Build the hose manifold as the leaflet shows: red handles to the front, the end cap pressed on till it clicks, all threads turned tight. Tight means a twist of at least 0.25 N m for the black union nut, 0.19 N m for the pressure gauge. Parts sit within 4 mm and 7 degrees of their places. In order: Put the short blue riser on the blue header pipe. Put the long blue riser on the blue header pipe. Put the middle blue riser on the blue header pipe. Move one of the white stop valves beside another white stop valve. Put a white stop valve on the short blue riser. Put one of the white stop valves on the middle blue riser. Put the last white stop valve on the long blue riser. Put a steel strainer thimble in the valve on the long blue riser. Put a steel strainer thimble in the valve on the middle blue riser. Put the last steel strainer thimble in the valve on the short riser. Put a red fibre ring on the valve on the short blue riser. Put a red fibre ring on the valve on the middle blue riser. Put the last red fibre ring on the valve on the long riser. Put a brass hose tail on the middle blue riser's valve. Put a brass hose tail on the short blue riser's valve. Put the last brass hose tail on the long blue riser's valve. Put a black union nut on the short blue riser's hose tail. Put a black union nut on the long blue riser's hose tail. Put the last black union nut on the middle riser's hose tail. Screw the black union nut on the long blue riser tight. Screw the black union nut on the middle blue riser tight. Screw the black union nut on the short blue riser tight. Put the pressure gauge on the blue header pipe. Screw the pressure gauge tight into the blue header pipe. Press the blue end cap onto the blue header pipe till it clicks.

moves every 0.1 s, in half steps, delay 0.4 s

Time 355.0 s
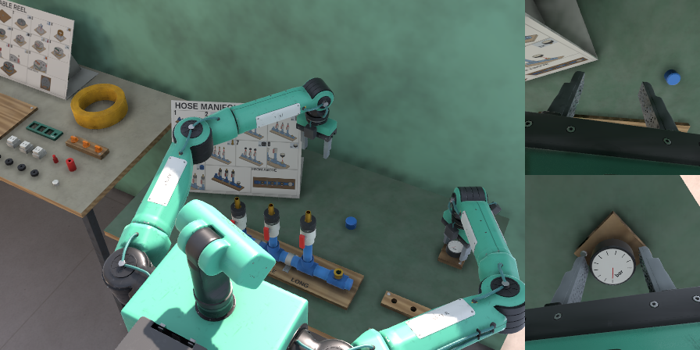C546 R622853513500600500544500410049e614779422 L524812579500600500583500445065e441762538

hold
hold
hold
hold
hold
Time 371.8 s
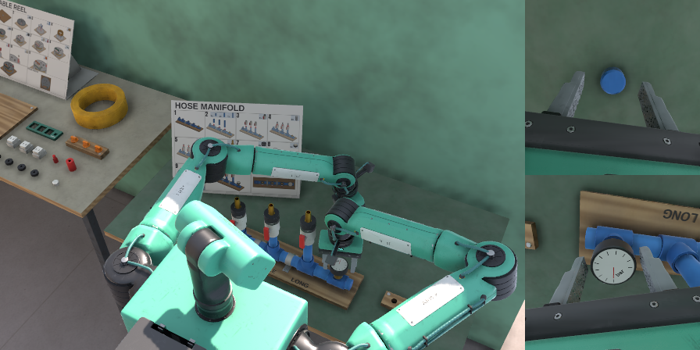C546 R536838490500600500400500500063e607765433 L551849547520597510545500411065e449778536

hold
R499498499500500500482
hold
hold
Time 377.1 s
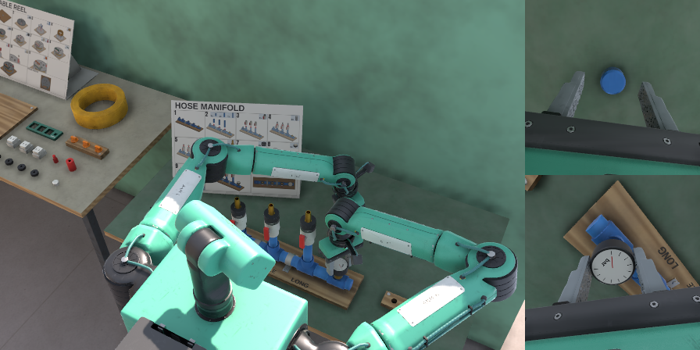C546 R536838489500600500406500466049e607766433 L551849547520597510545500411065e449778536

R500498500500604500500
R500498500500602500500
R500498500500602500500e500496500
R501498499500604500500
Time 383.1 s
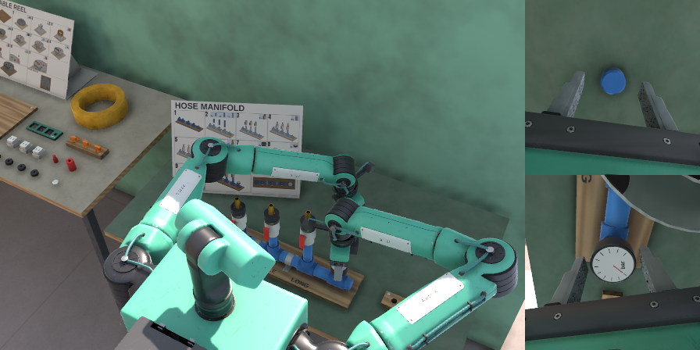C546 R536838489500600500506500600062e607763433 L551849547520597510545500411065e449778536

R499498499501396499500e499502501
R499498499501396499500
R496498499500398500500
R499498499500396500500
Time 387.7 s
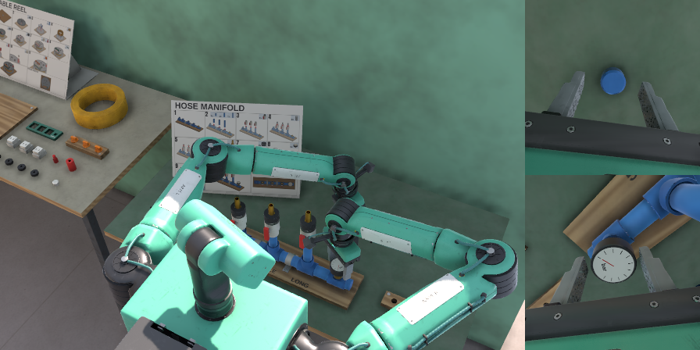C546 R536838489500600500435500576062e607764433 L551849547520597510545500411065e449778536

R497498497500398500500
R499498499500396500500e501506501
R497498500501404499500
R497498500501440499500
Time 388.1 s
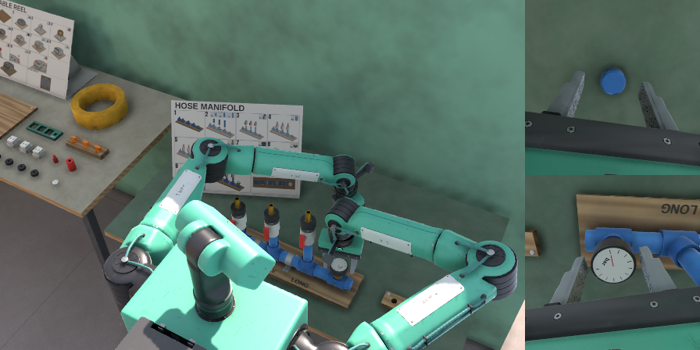C546 R536838489500600500400500510062e607765433 L551849547520597510545500411065e449778536

R499500499500478500500
hold
R499498499500500500483
hold
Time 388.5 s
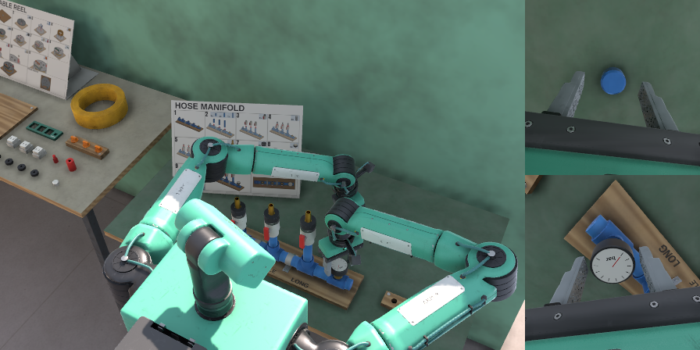C546 R536838489500600500415500448062e607766433 L551849547520597510545500411065e449778536

hold
hold
R497498500500508500500
R497498500500544500494e497496503
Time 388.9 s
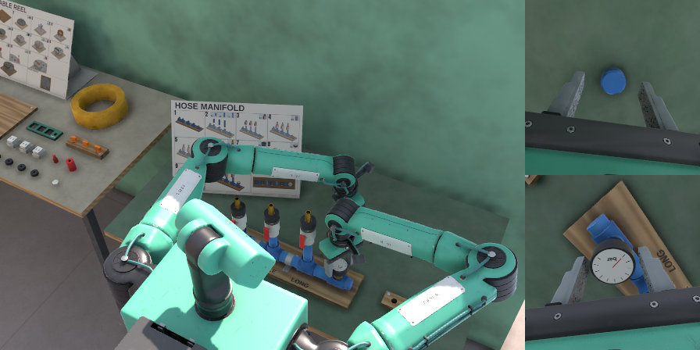C546 R536838489500600500416500446049e607766433 L551849547520597510545500411065e449778536

R497498500500582500500
R497498500500600500500
R499498499500604500500e500496500
R499498499500602500500
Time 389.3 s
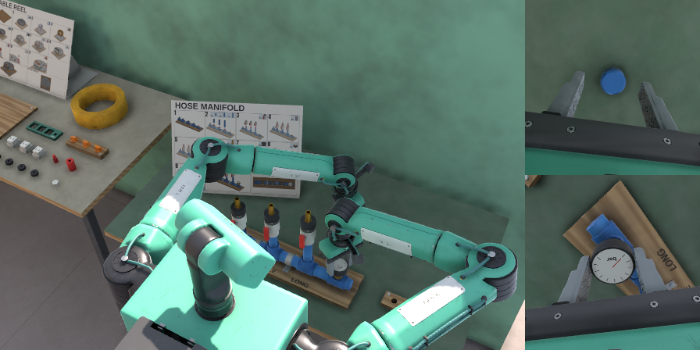C546 R536838489500600500409500458049e607766433 L552849547520597510545500411065e449778536

R500498500500602500500
R500498500500604500500e500496500
R500498500500604500500
R500498500500604500500e499494501
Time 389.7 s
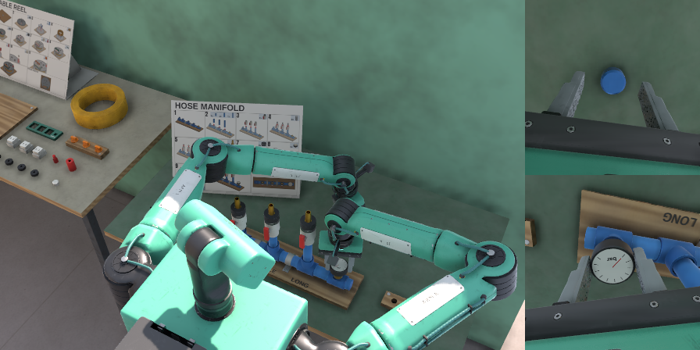C546 R536838489500600500405500532049e607765433 L551849547520597510545500411065e449778536

R501498499500604500500
R501498499500604500500e497490500
R501498499500596500500
R501498499500560500500
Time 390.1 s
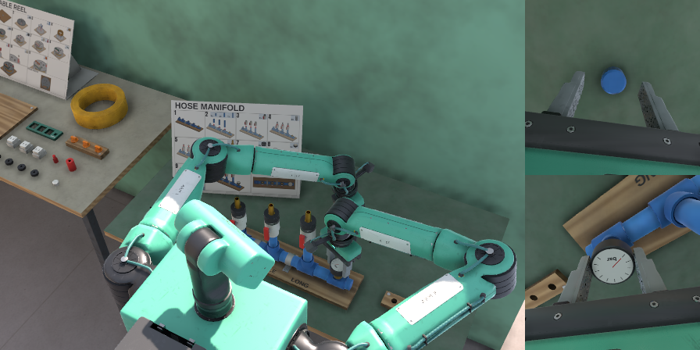C546 R536838490500600500455500589049e606763433 L551849547520597510545500411065e449778536

R501498496500522500500
hold
hold
R501498496500500500513
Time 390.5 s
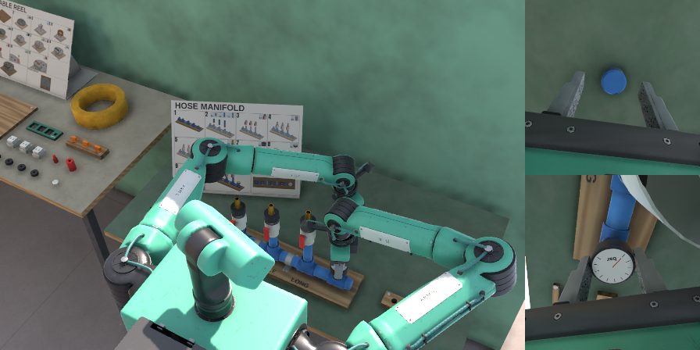C546 R536838490500600500518500598049e606762433 L551849547520597510545500411065e449778536

hold
R500498497
hold
R497498500500492500500
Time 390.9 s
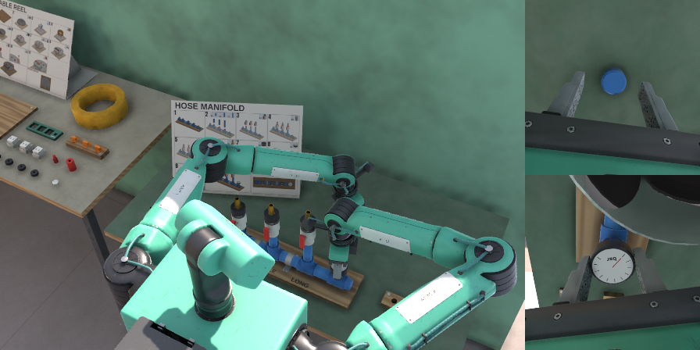C546 R536838490500600500520500598060e606762433 L551849547520597510545500411065e449778536

R497498500501456499500
R499498499501418499500
R499500499500402500500e503508500
R499500499500398500500
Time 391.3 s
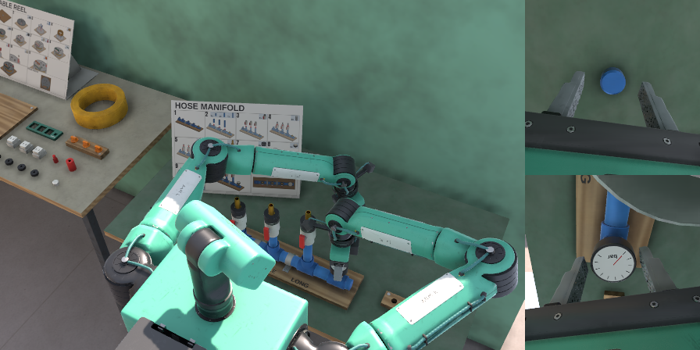C546 R536838489499600500518500598062e606762433 L552849547520597510545500411065e449778536

R499498499500396500500
R499498499501396499500e499504501
R499498499501396499500
R496496499500396500500
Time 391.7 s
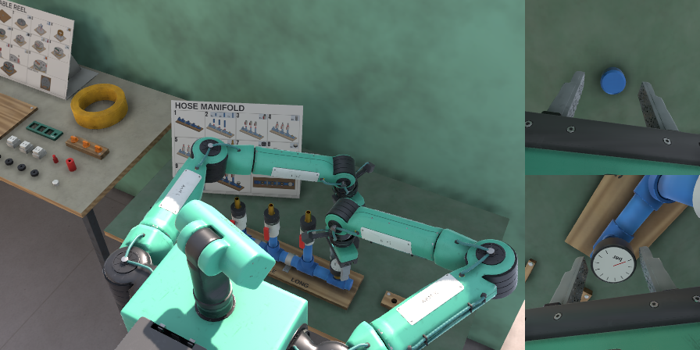C546 R536839489500600500452500588062e607763433 L552849547520597510545500411065e449778536

R497496500500396500500
R499500499500398500500e501508501
R499500499500398500500
R499498499501402499500
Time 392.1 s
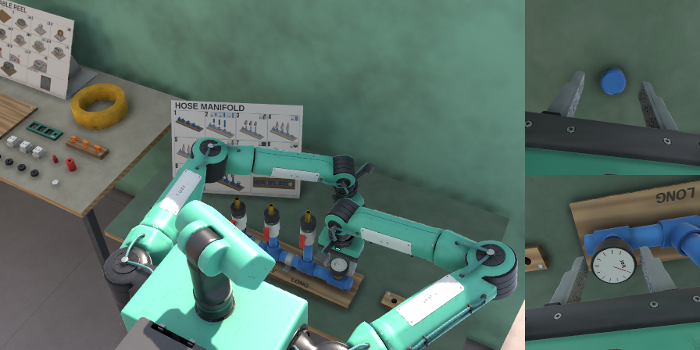C546 R536838489500600500404500528062e607765433 L551849547520597510545500411065e449778536

R499498499501440499500
hold
R497498500500498500500
R497498500500500500483
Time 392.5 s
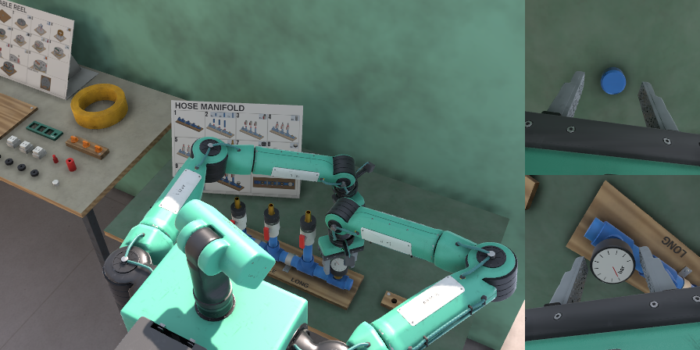C546 R536838489500600500411500455062e607766433 L551849547520597510545500411065e449778536

hold
hold
hold
R499498499500508500493
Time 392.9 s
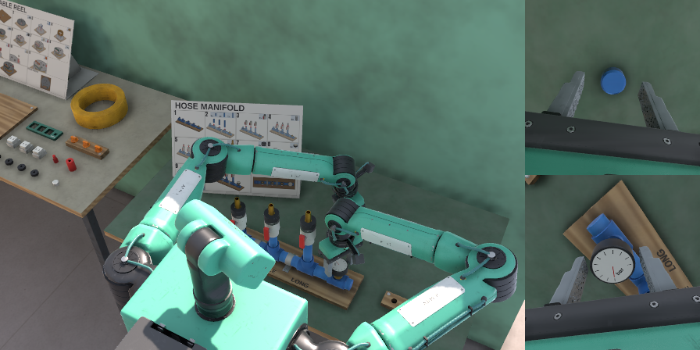C546 R536838490500600500415500447050e607766433 L551849547520597510545500411065e449778536

R499498499500544500504e500496500
R499498499500582500500
R499498499500600500500e497494503
R499498499500602500500
R499498499500602500500
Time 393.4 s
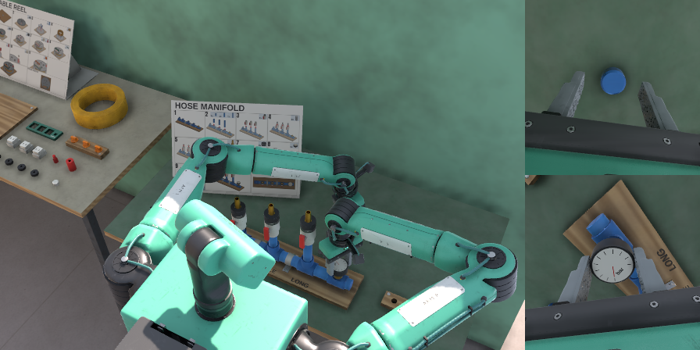C546 R536838490500600500412500452049e607766433 L551849547520597510545500411065e449778536

R499498499500604500500e499494501
R499498499500604500500
R499498499500602500500
R500498497501602501500e499496499
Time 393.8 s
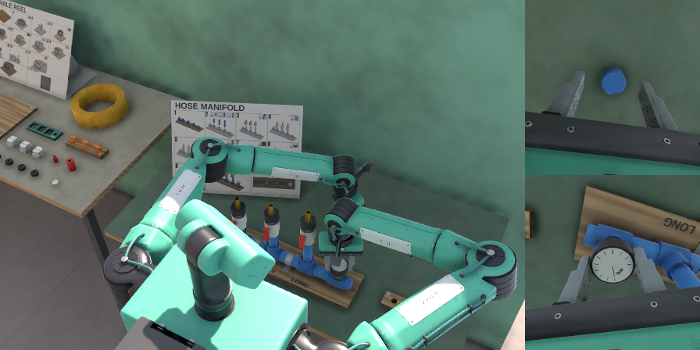C546 R536838490500600500403500523049e607765433 L551849547520597510545500411065e449778536

R500498497501604501500
R500498497500604500500
R500498497500596500500e499494501
R500498497500558500500
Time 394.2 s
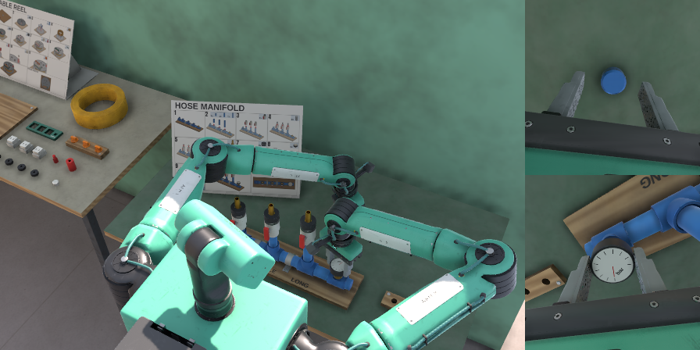C546 R536838490500600500447500585049e606763433 L551849547520597510545500411065e449778536

R500498497500520500500
R500498497500504500500
hold
hold
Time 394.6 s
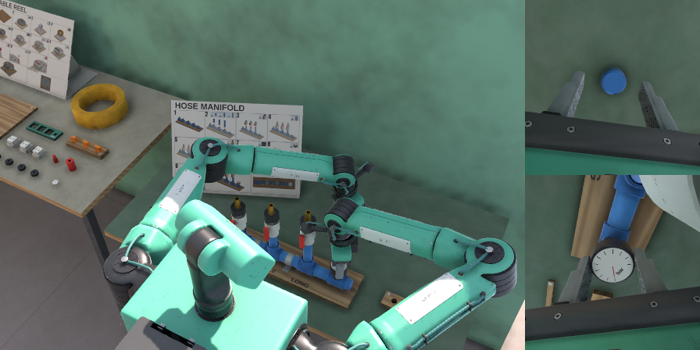C546 R536838490500600500516500599049e606762433 L551849547520597510545500411065e449778536

R500498497500498500513
hold
hold
hold
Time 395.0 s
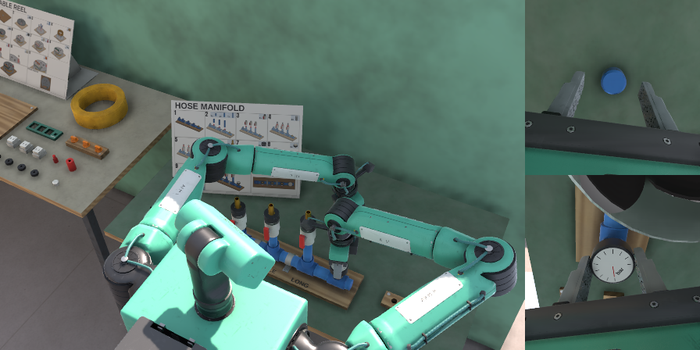C546 R536838490500600500520500598049e606762433 L551849547520597510545500411065e449778536

R497500500500494500500
R499498499500458500500
R499498499500418500500
R499498499500400500500e503508500
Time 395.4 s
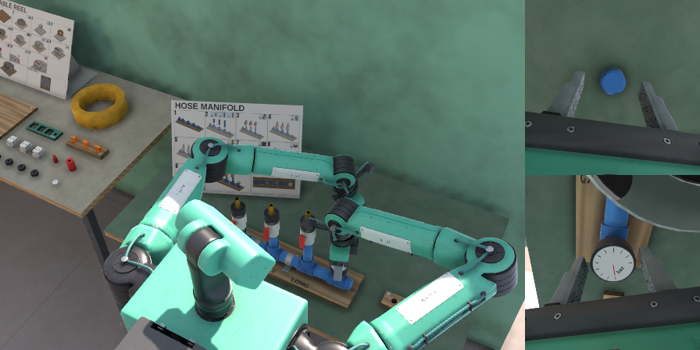C546 R536838489500600500520500598062e606762433 L552849547520597510545500411065e449778536

R499498499501398499500
R497498500501396499500
R496498499500396500500e497504503
R499498499500398500500
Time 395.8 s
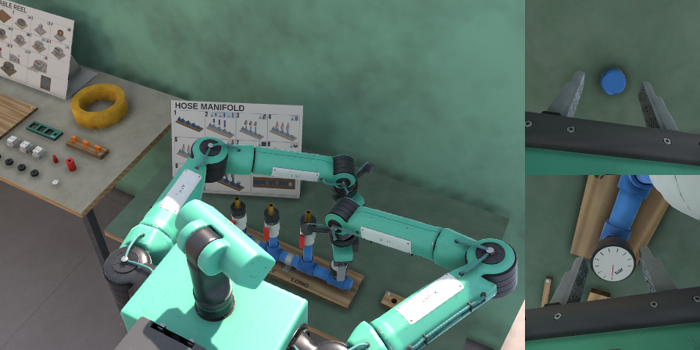C546 R536839489500600499479501598062e607763433 L551849547520597510545500411065e449778536

R499498499500398500500
R499498499500398500500
R499498499500396500500e501506501
R499498499500398500500
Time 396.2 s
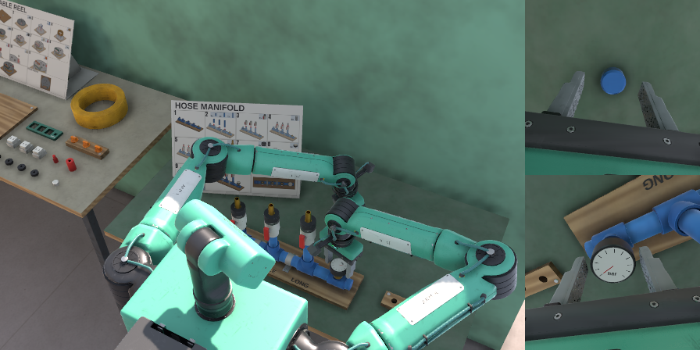C546 R536839489500600500416500555062e607764433 L551849547520597510545500411065e449779536

R497498500501404499500
R497500500501440499500
R499498499
R499498499500498500500
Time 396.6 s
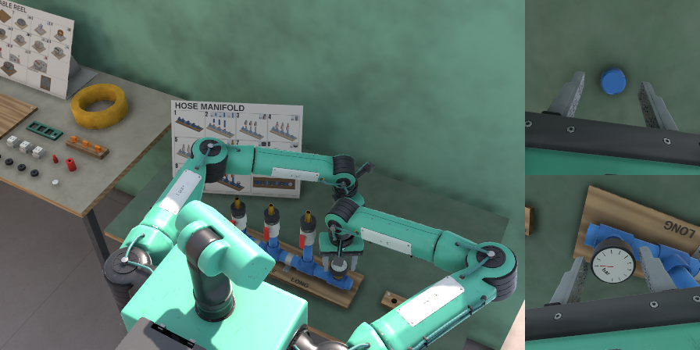C546 R536838489500600500402500480062e607765433 L551849547520597510545500411065e449778536

R499498499500500500483
hold
hold
hold
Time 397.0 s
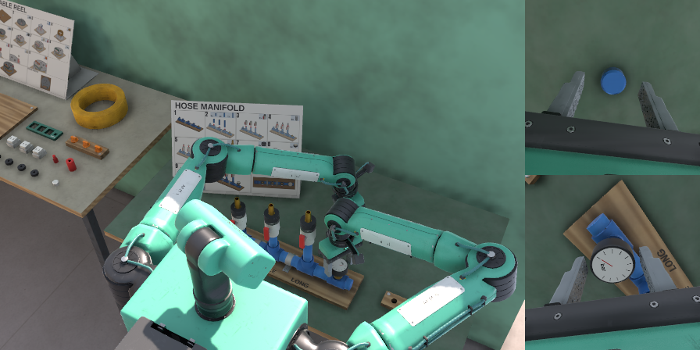C546 R536838489500600500415500447062e607766433 L551849547520597510545500411065e449778536

R499498499500508500493
R499498499500544500504e500496500
R499498499500582500500
R499498499500600500500e499494501
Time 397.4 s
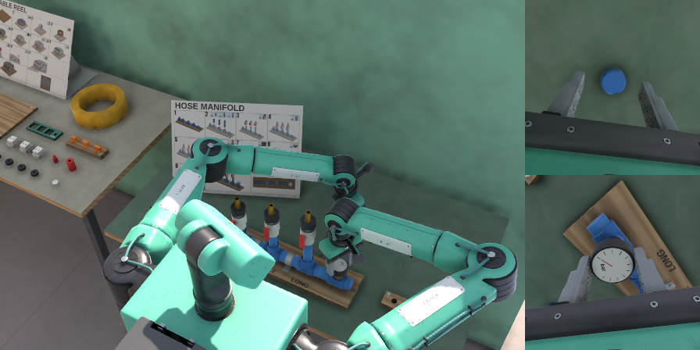C546 R536838489500600500415500447049e607766433 L551849547520597510545500411065e449778536

R499498499500604500500
R499498499500602500500
R499498499501602501500e499492499
R499498499501604501500
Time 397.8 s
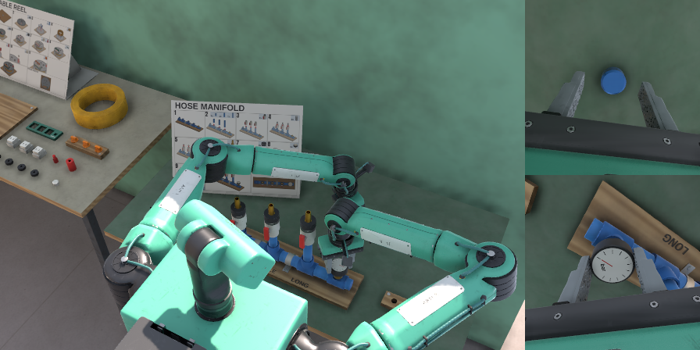C546 R536838489500600500400500495049e607765433 L551849547520597510545500411065e449778536

R499498499500604500500
R500498497501602501500
R500498497501604501500e501498499
R500498497500604500500
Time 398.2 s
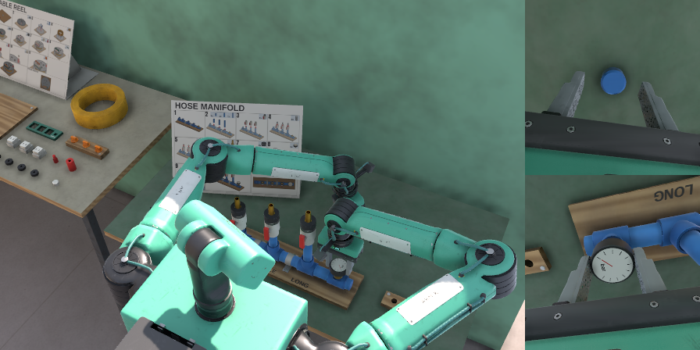C546 R536838489500600500425500566049e606763433 L551849547520597510545500411065e449778536

R500498497500596500500e499494501
R500498497500558500500
R500498497500520500500
hold
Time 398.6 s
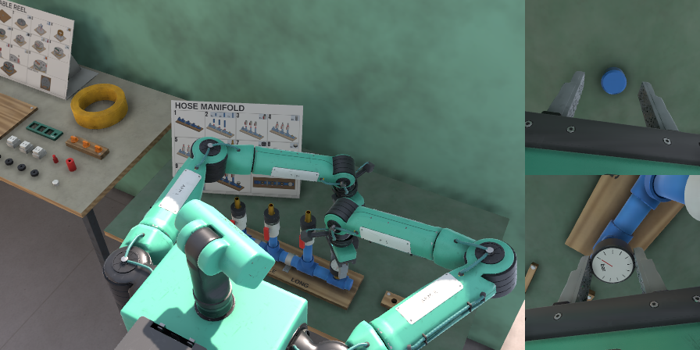C546 R536838490500600500493500600049e606763433 L551849547520597510545500411065e449778536

hold
R500498497500500500513
hold
hold
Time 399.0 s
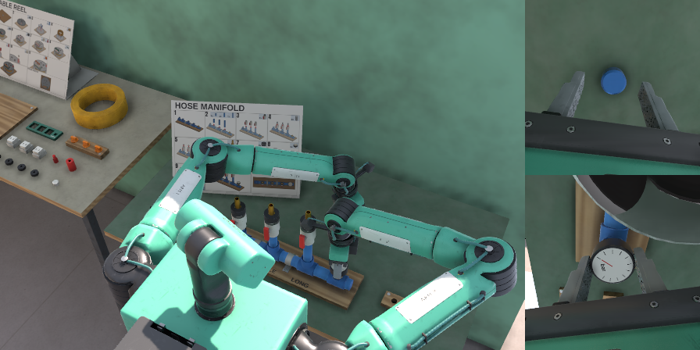C546 R536838490500600500520500598049e606762433 L551849547520597510545500411065e449778536

hold
R499498499500492500500
R499498499500456500500
R499500499500418500500
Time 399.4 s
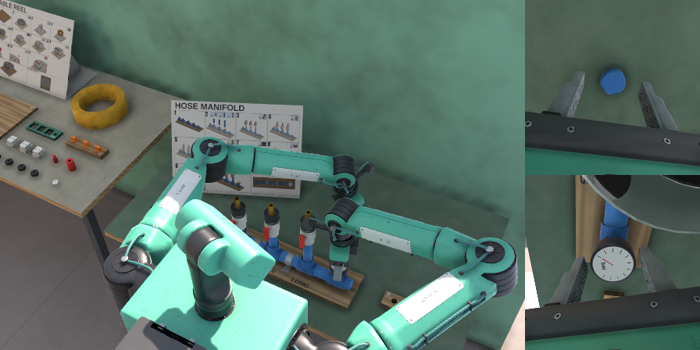C546 R536838489500600500520500598062e606762433 L552849547520597510545500411065e449778536

R499500499500402500500e499504501
R499498499501398499500
R497496500501396499500
R497498500500396500500
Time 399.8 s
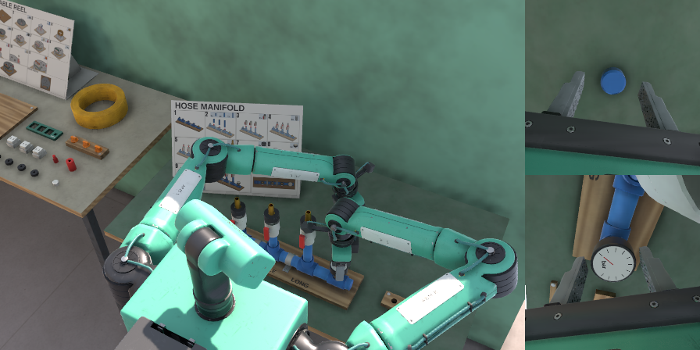C546 R536839489500600500488500599062e607763433 L551849547520597510545500411065e449778536

R499498499500398500500e501508501
R499498499500398500500
R497498497500396500500
R497500497500398500500e497502503
